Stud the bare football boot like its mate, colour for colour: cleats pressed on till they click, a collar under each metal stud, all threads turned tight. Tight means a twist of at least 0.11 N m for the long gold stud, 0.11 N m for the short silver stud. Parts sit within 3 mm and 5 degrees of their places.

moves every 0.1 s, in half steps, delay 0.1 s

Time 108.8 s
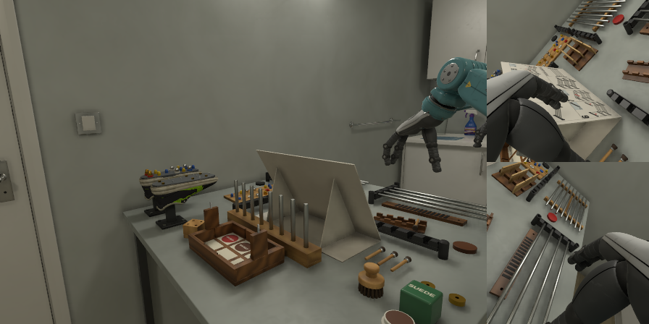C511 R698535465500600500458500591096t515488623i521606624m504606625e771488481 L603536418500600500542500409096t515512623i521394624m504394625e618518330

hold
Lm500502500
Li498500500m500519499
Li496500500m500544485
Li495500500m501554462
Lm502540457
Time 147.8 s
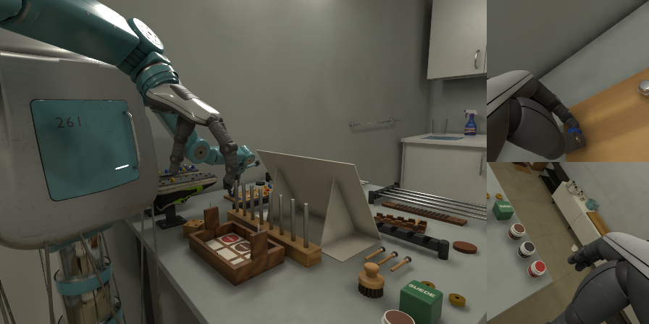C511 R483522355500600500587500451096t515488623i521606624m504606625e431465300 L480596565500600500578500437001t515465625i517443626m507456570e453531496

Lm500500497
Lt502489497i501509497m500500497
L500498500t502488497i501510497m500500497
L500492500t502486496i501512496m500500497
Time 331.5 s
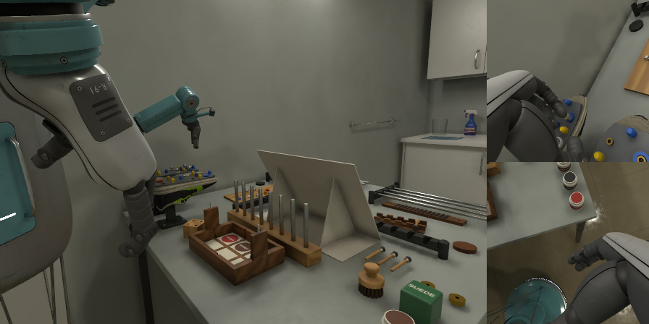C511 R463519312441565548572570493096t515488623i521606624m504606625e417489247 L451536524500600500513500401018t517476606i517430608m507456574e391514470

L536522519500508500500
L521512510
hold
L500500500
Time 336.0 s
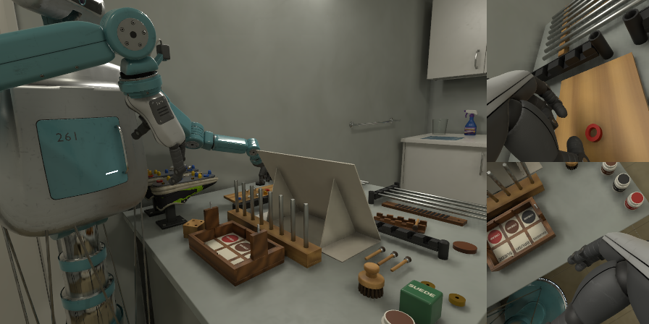C511 R457519381454565560568570477096t515488623i521606624m504606625e398489328 L522592585500600500456500410018t517476606i517430608m507456574e445523539

hold
hold
hold
hold
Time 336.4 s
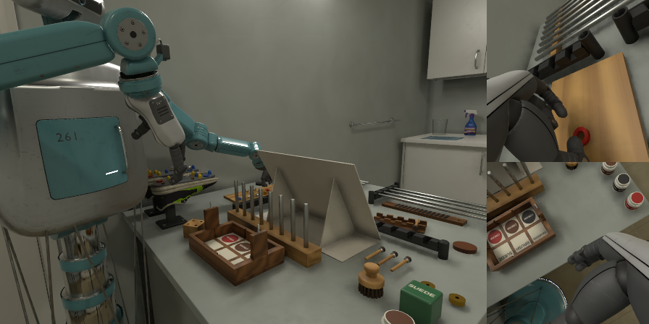C511 R457519381454565560568570477096t515488623i521606624m504606625e398489328 L524594585500600500455500411018t517476606i517430608m507456574e448524536

hold
hold
hold
L500500498
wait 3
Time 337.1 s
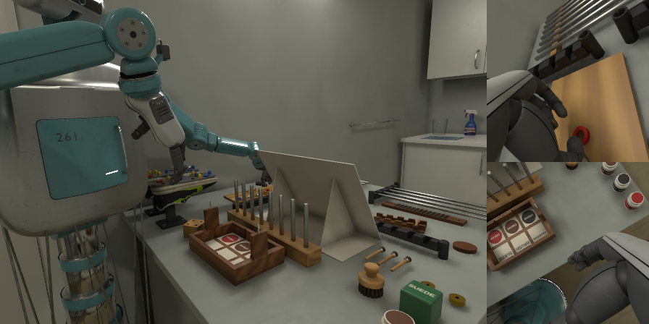C511 R457519381454565560568570477096t515488623i521606624m504606625e398489328 L524594585500600500455500411018t517476606i517430608m507456574e448524536

L496504502
L494510502
L494516502
L498518500
L500520500
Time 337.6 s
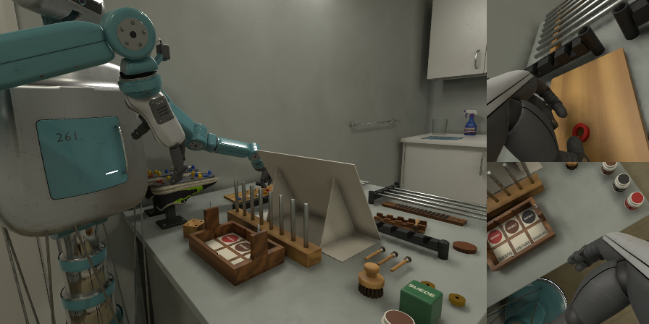C511 R457519381454565560568570477096t515488623i521606624m504606625e398489328 L523596585500600500455500411018t517476606i517430608m507456574e448524536

L500522500
L500518500
L502514500
L502510500
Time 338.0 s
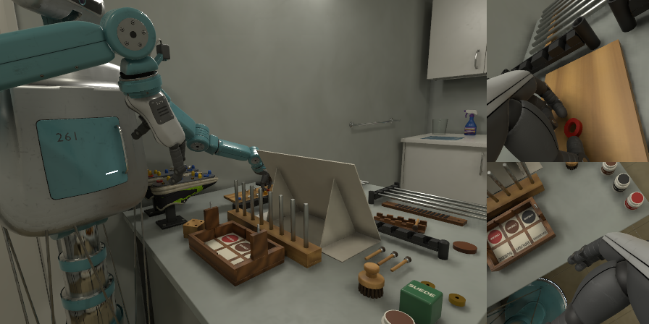C511 R457519381454565560568570477096t515488623i521606624m504606625e398489328 L523600585500600500455500411018t517476606i517430608m507456574e451525534

L500508500
hold
hold
Lt500497500i500502501
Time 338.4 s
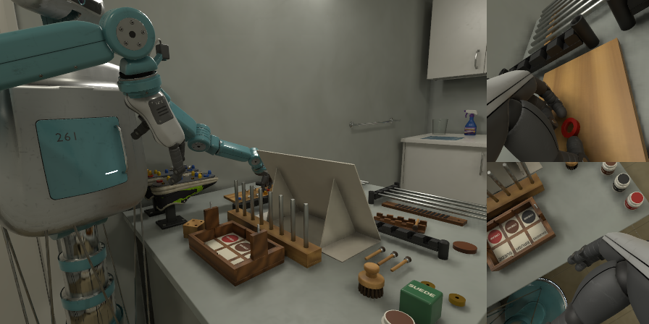C511 R457519380454565560568570477096t515488623i521606624m504606625e398489328 L523601585500600500455500411018t517476606i517430607m507456574e452525533

Lt500495500i500504501
hold
Li500504501
Li500504501
Lt500498500i500504500
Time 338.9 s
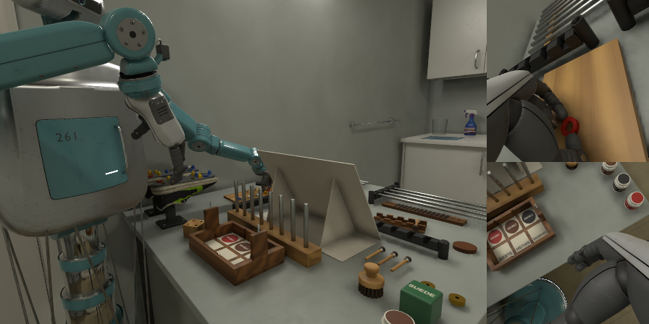C511 R457519381454565560568570477096t515488623i521606624m504606625e398489328 L524601585500600500455500411012t517472606i517434607m507456574e452525533

Lt501498500i501505500
Lt501497500
Lt500500499i500502499
Lt500496498i501506498m500500498
